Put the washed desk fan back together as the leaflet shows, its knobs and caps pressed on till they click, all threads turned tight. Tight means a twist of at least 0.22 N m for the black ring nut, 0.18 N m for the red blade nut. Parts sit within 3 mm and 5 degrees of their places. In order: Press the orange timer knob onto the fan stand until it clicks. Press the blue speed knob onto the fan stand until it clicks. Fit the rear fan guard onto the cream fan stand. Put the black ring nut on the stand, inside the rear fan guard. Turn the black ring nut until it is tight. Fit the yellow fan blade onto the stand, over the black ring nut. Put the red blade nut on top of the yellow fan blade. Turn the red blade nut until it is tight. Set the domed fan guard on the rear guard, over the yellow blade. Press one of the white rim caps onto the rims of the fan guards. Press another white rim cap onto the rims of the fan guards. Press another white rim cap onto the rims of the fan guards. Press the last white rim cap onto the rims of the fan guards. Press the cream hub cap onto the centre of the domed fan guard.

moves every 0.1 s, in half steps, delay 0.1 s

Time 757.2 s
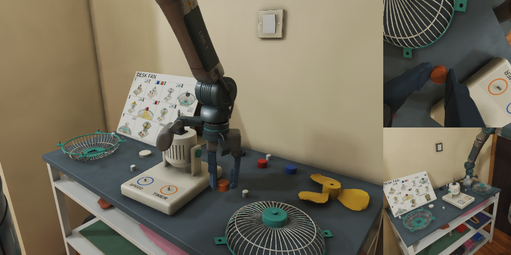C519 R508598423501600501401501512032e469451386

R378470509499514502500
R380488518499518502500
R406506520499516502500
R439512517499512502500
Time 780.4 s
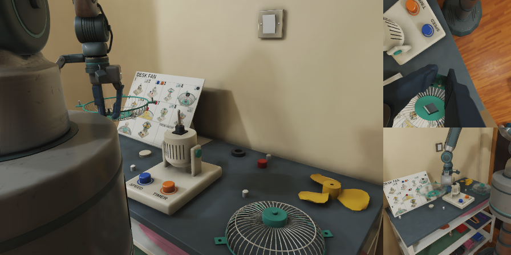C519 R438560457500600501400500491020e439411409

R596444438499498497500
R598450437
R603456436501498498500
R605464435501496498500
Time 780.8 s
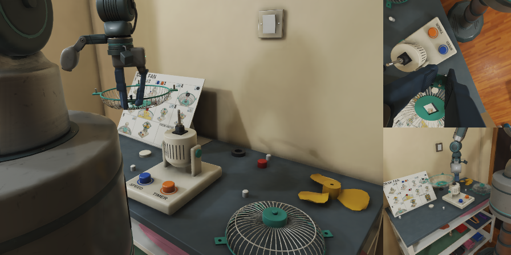C519 R460549444500600501401500489020e450402394

R607476436499496497500
R607488436499496497500
R593498445501496498500
R568506458501496498500
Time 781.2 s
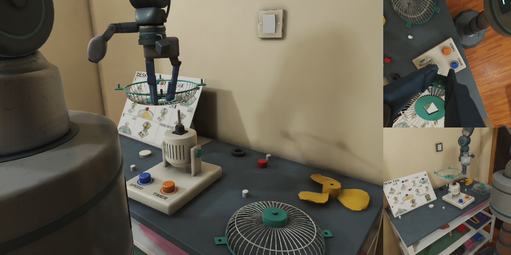C519 R482545430500600501401500486020e460400386

R541510472
R520506486
R508500494
hold
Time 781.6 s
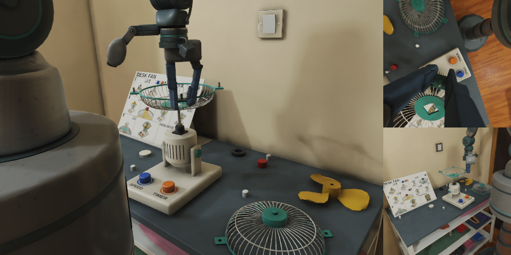C519 R490547426501600500401501485020e463401385

hold
R499498497
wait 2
R499512497502498501500
R499528497
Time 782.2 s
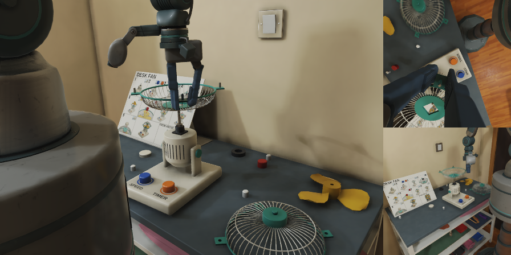C519 R490548426501600500401501484020e464402387

R499542496
R499550497
R499552497
R498548499501498498500
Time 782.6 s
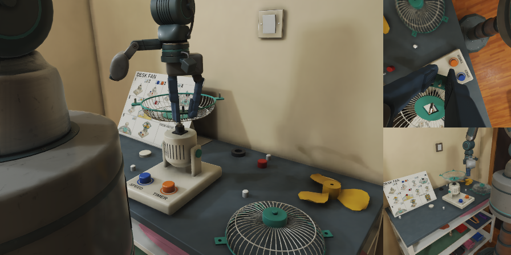C519 R491558425501600500401501484020e470408395

R497532501496498499500
R496516505492500497500
R499506504494500498500
R498506499
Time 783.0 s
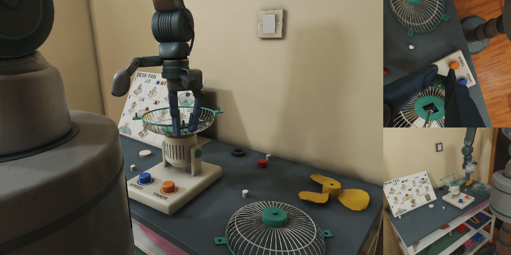C519 R490565427502600496401501483020e471412401

R500504494
R502502488504500501500
R499508491506500502500
R499512496508500501500
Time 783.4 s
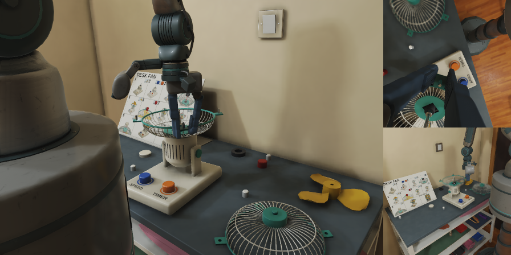C519 R490566426502600497402501483020e472413401

R499508497
R499502497
R498500499499500502500
hold
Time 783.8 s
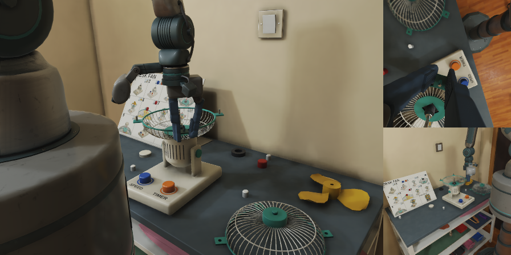C519 R490568426502600501401502483020e474413401

hold
R499490497
R499482497
R498482499
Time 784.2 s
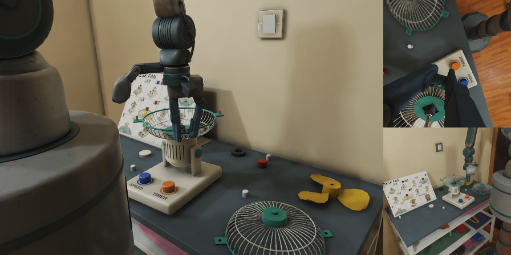C519 R491567426501600500401501483020e473412400

hold
hold
hold
R501500496
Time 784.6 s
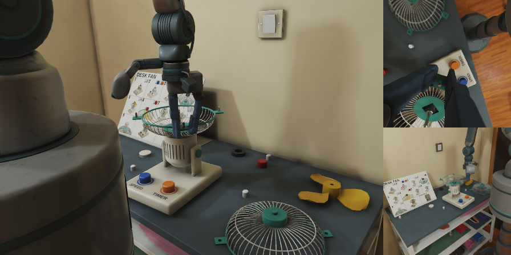C519 R490566426501600500401501483020e472412399

R501502496
R500496500496500499500
R499490504491500497500
R499494504
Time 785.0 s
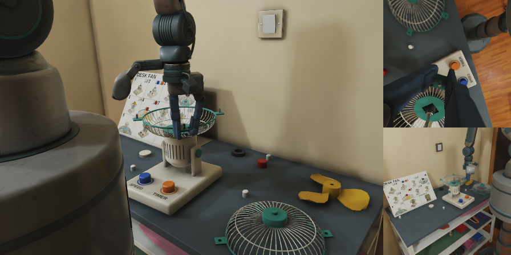C519 R491566426501600497401501483020e472412400

R498502499
R500504494
R501504490504500501500
R498508493506500502500
